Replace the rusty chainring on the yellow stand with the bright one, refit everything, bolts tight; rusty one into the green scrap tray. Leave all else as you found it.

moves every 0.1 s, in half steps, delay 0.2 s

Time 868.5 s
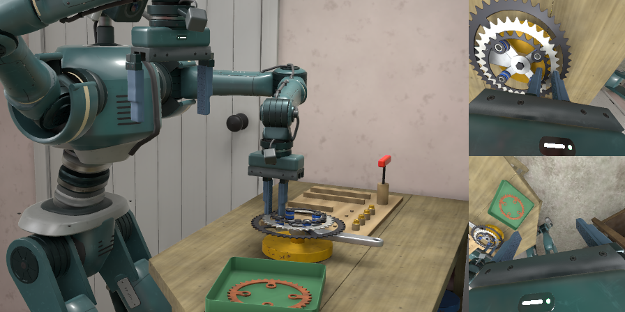C511 R476535505499600500425500434110e406503516 L524603607500600500410500543020e535539680

hold
L502490500
L508478503
L526468514
L547466524500500500503e502480533
L572478538e501482540
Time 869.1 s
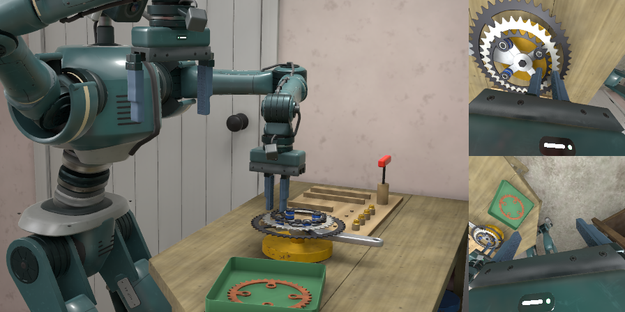C511 R476535505499600500425500434110e406503516 L527598608500600500410500543020e536537682

L593492547
L600498552
L602498552
L602502552
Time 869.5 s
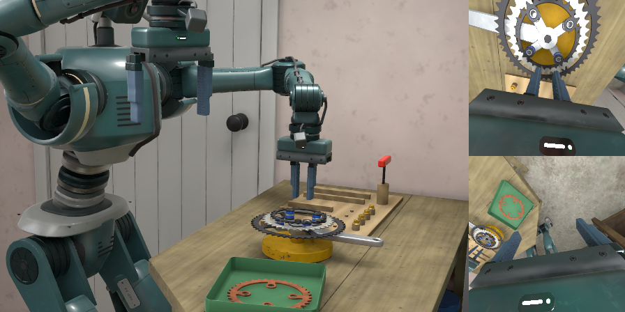C511 R476535505499600500425500434110e406504516 L545595618500600500410500543023e536536692

L598504549e500502518
L587516544500500500500e498502512
L570534536
L545554522
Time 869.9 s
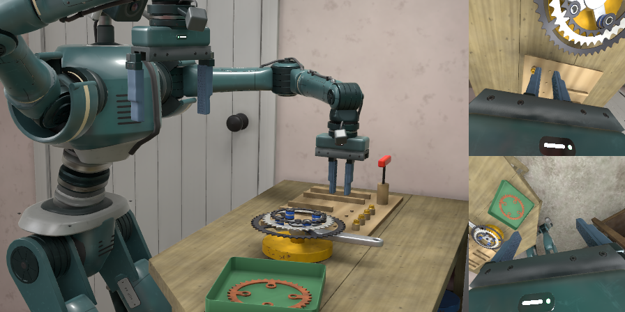C511 R476535505500600500425500434110e406503516 L566597629499600500410500543023e535537697

L525560511
L509550505
L502532500
L498516500
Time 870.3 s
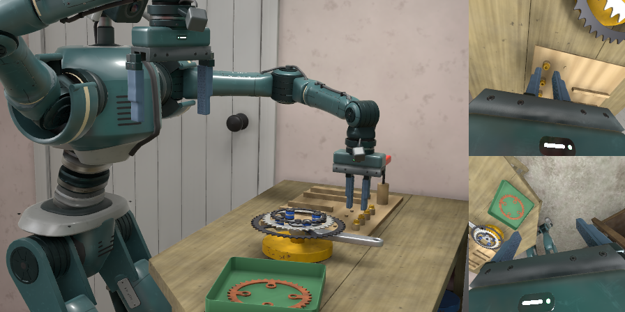C511 R476535505499600500425500434110e406503516 L573607633499600500410499543023e535541696

hold
L500500500
hold
L500502500500500500497
L500508498
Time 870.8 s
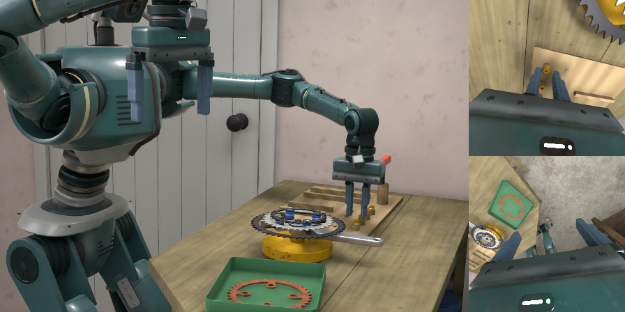C511 R476535505499600500425500434110e406503516 L573610633500600500410500543023e535543696

L502516498
L502518500
L500516500
hold
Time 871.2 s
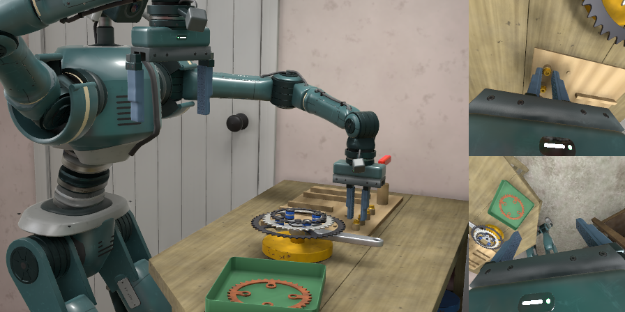C511 R476535505499600500425500434110e406503516 L573613633500600500410500543020e535545695

L500502500
L500500500500500500489
hold
hold
